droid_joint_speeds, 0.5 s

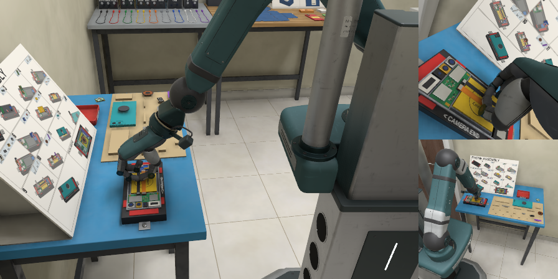R joints -95 34 117 -8 0, 0 538 25, 0 0 -100, -8 100 0, 0, tips 17 40 107, 19 52 108, 6 44 74. Torso joints 600. Base. Camera -651 408 542, 85 -4 -53, -3 -100 3

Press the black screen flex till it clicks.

[0.00, 0.05, 0.00, -0.04, 0.00, 1.00, 0.004, 0.025, -0.017, 0.004, -0.024, -0.017, 0.000, 0.000, -0.011, -0.001, 0.000, 0.000, 0.000]
